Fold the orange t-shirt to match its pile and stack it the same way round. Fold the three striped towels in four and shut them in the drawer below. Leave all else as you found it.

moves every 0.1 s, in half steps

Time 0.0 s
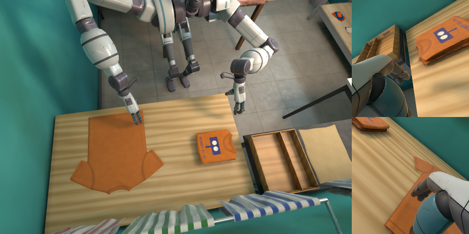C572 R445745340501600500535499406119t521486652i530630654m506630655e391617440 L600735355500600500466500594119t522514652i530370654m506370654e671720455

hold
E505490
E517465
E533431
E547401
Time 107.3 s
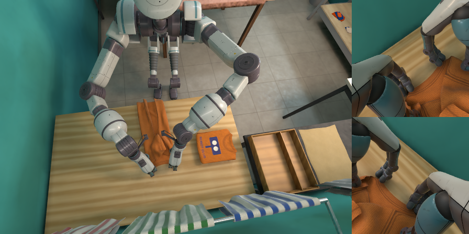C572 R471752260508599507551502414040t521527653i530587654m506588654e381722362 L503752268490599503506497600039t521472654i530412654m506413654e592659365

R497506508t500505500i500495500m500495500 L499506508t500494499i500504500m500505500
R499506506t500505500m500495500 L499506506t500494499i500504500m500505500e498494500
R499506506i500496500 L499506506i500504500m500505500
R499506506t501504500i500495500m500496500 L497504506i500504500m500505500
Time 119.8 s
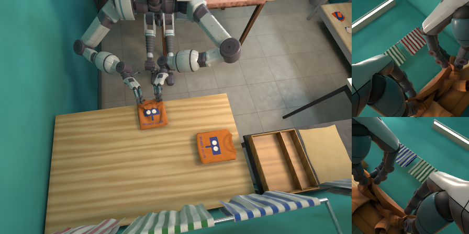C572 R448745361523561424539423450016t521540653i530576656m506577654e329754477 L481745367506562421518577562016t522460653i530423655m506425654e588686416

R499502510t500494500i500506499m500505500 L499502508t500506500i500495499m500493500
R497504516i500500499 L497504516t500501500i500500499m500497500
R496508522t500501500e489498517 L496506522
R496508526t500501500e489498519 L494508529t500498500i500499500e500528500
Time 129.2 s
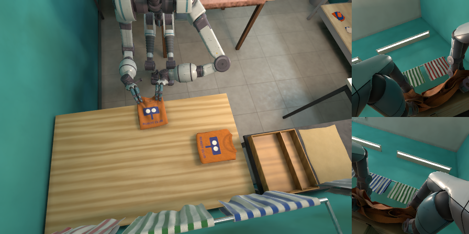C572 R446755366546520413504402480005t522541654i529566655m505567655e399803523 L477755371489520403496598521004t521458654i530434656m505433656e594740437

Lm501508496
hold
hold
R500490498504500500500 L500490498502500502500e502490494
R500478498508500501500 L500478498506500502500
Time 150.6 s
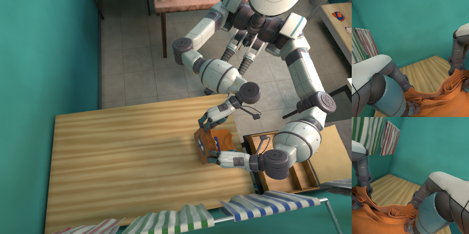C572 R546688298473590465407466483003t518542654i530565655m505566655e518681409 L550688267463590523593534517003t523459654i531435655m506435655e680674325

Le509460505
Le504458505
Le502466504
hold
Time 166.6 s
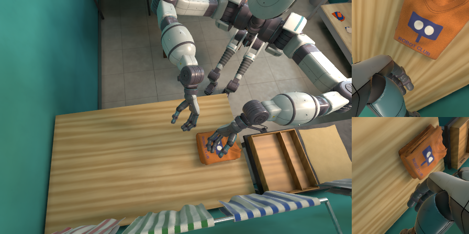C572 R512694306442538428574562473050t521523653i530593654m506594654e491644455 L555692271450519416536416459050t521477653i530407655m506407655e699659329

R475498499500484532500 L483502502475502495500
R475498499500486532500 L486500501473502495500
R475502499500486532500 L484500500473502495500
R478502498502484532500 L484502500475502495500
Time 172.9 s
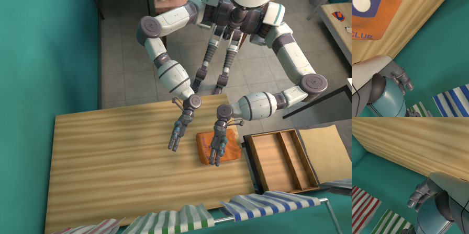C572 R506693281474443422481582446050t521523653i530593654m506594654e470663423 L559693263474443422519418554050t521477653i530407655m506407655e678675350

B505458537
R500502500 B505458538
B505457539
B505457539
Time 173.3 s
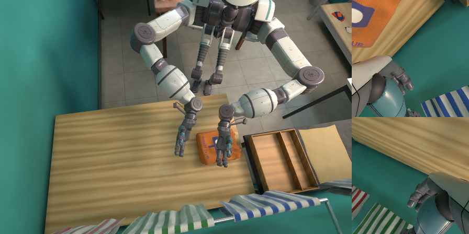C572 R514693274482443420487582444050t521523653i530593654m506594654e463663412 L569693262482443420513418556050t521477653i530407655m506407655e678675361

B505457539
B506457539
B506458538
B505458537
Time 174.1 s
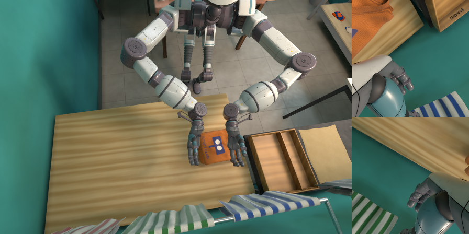C572 R532693264499443418499582443050t521523653i530593654m506594654e454663387 L587693263499443418501418557050t521477653i530407655m506407655e674675382

B504465532
B504467530
B503469528
B503472525
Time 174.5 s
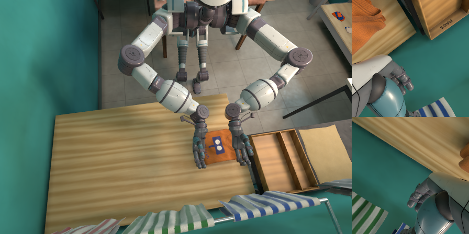C572 R539693260506443418504582443050t521523653i530593654m506594654e451663376 L595693264506443418496418557050t521477653i530407655m506407655e672675390

B503474523
B503477521
B502479519
B501482516
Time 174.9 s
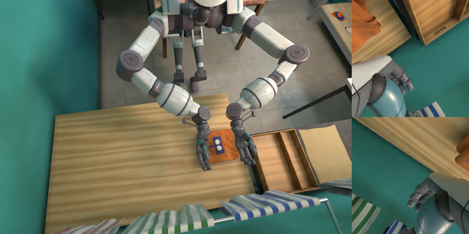C572 R545693258511443419507582443050t521523653i530593654m506594654e450663369 L600693265510443419493418557050t521477653i530407655m506407655e669675396

B501485514
B501488511
B501491508
B501494505
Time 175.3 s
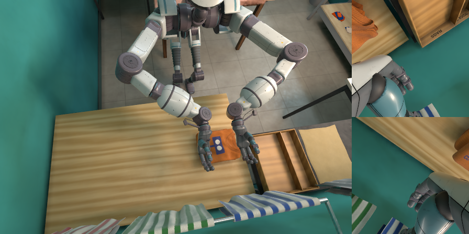C572 R547693257513443419509582443050t521523653i530593654m506594654e450663365 L603693266513443419492418557050t521477653i530407655m506407655e668675399

hold
hold
hold
R504500488498500500500 L502500488498500500500
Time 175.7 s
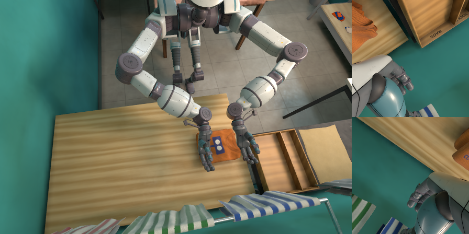C572 R548693257513443419509582443050t521523653i530593654m506594654e450663364 L603693266513443419491418557050t521477653i530407655m506407655e668675400

R508500477494500499500 L502498474494500499500
R512502461492500499500 L502498460492500499500
R515502456490500498500 L505496454490500498500
R515498454490500498500 L505490452490500498500
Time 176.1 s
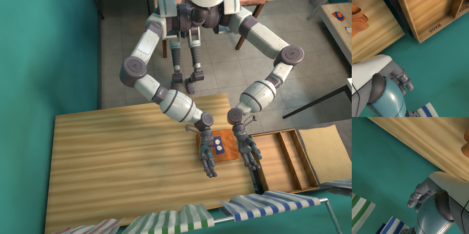C572 R550693250512438423510578438050t521523653i530593654m506594654e454666362 L604692258512438423491422562050t521477653i530407655m506407655e664678397

R513496455488500498500e536516487 L503488452490500498500
R511494457490500498500 L503486454490500498500
R511494457490500498500 L503488454490500497500
R509492457490500498500 L507486457490500497500e472504482
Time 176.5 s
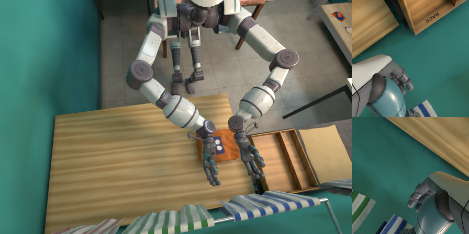C572 R553691241511432428511573433050t521523653i530593654m506594654e461670360 L605689249512432427489426567050t521477653i530407655m506407655e659681393

R508492459490500498500 L507484457490500498500e470502481
R506486460 L506480458
R506480462 L506478460498500500500
R505474464 L506472462
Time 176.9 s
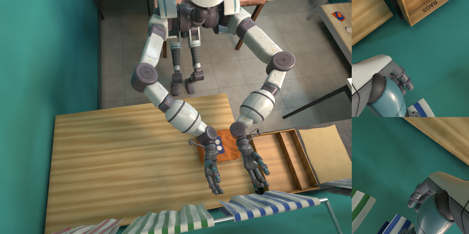C572 R554688233511429430511571430050t521523653i530593654m506594654e467672358 L606685241511429430489429570050t521477653i530407655m506407655e653681389

R507470465 L506470462
R505468464 L506468462
R505468466 L505468464
R505468468e525486498 L503466466
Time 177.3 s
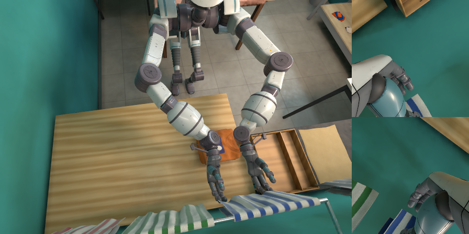C572 R555682226511429430511571430050t521523653i530593654m506594654e472671358 L607679233511429430489429570050t521477653i530407655m506407655e648679386

R505468470e524482500 L505468468500500500500
R504472474 L504472474
R503480482 L503480482
R500490490 L503488490
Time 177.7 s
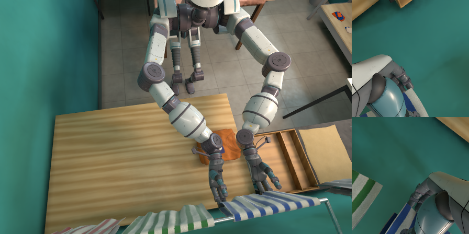C572 R556677221511429430511571430050t521523653i530593654m506594654e476669358 L608673228511429430489429570050t521477653i530407655m506407655e644678384

hold
L500500500
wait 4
L500500502
hold
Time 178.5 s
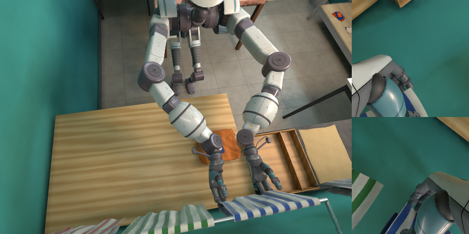C572 R556676221511429430511571430050t521523653i530593654m506594654e476669358 L608673228511429430489429570050t521477653i530407655m506407655e644677384

hold
hold
R500500498t500504500i500497500m500497500 Lt501495500i500503500m500504500
R500498498t500506500i500495500m500496500 Lt501494500i500505500m500505500
R503498496m500496500 Lt500494500m500505500
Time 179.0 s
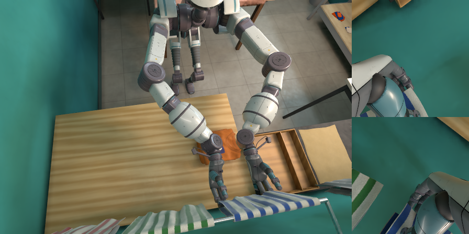C572 R556676221511429430511571430043t521527653i529590654m506591654e476669358 L608673229511429430489429570041t522472653i530410655m506411655e644677384

R503496496t500504500i500495500m500496500 Lt500496500i500505500m500505500
Rt500503500i500495500m500496500 L500498500t500497500i500505500m500505500
R498498498t500503500i500495500m500496500 Lt500497500i500505500m500505500
Rt500504500i500495500m500496500 Lt500496500i500505500m500505500
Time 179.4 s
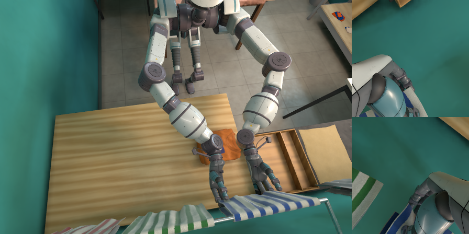C572 R556676220511429430511571430034t521531653i529584654m506586654e477669358 L608673229511429430489429570032t522468653i530416655m506417655e644677384

Rt500504500i500495500m500496500 Lt500496500i500505500m500505500
Rt500504500i500495500m500496500 Lt500496500i500505500m500505500
Rt500504500i500495500m500496500 Lt500496500i500505500m500505500
Rt500504500i500495500m500496500 L500500498t500496500i500505500m500505500
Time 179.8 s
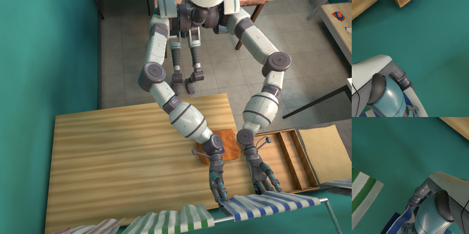C572 R556676220511429430511571430023t522535653i529578655m506581654e477669358 L608673229511429430489429570020t522463653i530422655m506423655e644677384

Rt500504500i500495500m500496500 Lt500496500i500505500m500505500
Rt500504500i500495500m500496500 Lt500496500i500505500m500505500
Rt500504500i500495500m500496500 Lt499495500i500505500m500505500
Rt500504500i500495500m500496500 Lt499495500i500505500m500505500
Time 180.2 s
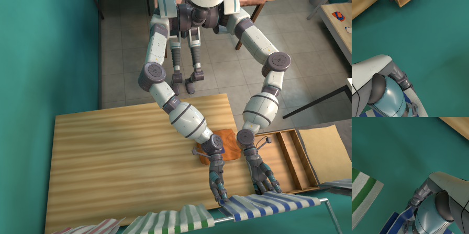C572 R556676220511429430511571430013t522540653i529572655m506576654e477669358 L608673228511429430489429570009t521458653i530428655m506429655e643677384

Rt500505500i500495500m500496500 Lt500495500i500505500m500505500
Rt500505500i500495500m500496500 Lt500495500i500506500m500506500
Rt500505500i500494500m500496500 Lt500495500i500506500m500506500
Rt499505500i500494500m500496500 Lt500495500i500506500m500506500
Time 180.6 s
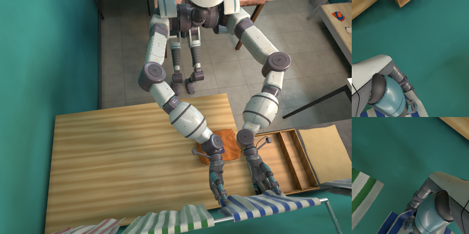C572 R556676220511429430511571430002t522545653i529566655m506571654e477669358 L608673228511429430489429570000t521454654i530434655m506436655e643677384

Rt499505500i500494499m500495500 Lt500494500i500506499
Rt500506500m500495500 Lt500493499m500503499
Rt500507499m500495500 Lt500493498i500507498m500503499
Rt501503499i500497499m500495500 Lt501486495i499511496m501504498
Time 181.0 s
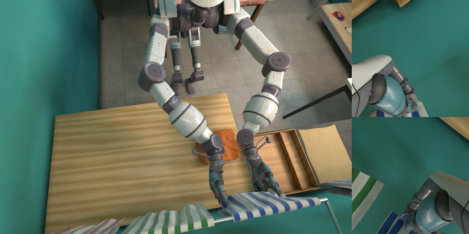C572 R556676220511429430511571430000t521547654i530565656m506566655e477669358 L608673228511429430489429570000t521453655i530435656m506439655e643677384

Rm500495500 Lt502480493i499515494m501506497
Rt501508498i500494498m500499499 Lt502478493i499516494
Rt501515496i500491497m500498498 Lm500506497
Rt502521493i499487495m500497497
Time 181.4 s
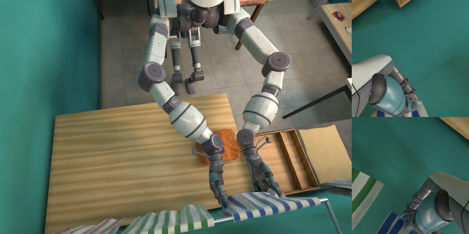C572 R556676220511429430511571430000t521548654i530565656m506564654e477669358 L608673228511429430489429570000t522453654i532436656m506440654e643677384

R502498500t502522492i499485494
Rt502521493
hold
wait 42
R498488510504500501500 L498488510504500501500e509476507
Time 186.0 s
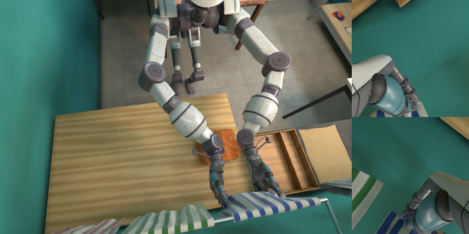C572 R556676220511429430511571430000t521549654i531565656m505563653e477669358 L608673228511429430489429570000t522453654i532436655m505441654e643677384

R497474522508500501500 L497474522510500502500
R493452533514500502500 L496454538514500502500
R492444541516500502500 L495450546518500503500
R491440543518500503500 L495446548518500503500
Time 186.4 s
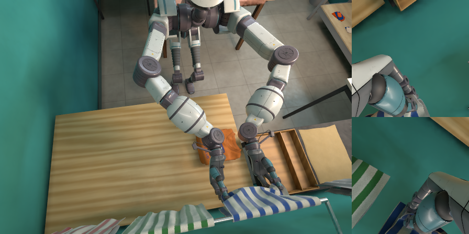C572 R555668226512435425510576436000t521549654i531565656m505563653e471659360 L607667234512436424490423564000t522453654i532436655m505441654e649668388

R492446541518500503500e468422527 L495448546520500503500
R492446539520500503500e473422528 L493450543520500503500
R492446541520500503500e473430528 L493448545520500503500
R491444543520500503500e466452525 L495446548520500503500
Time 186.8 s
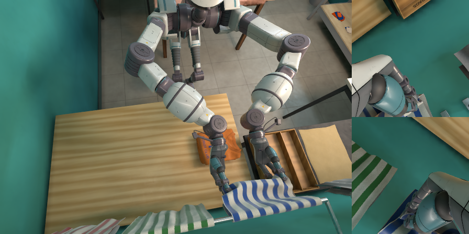C572 R554658234513446417508584447000t521549654i531565656m505563654e464645365 L606657243513446417491416553000t522453654i532436655m505441654e655655394

R493444545518500503500e466466521 L495446546520500503500
R491446543520500503500e465480517 L493446545522500503500
R493446543522500503500m501496498e471476518 L493444543522500503500
R491442543522500503500e471482516 L495440544521500505500
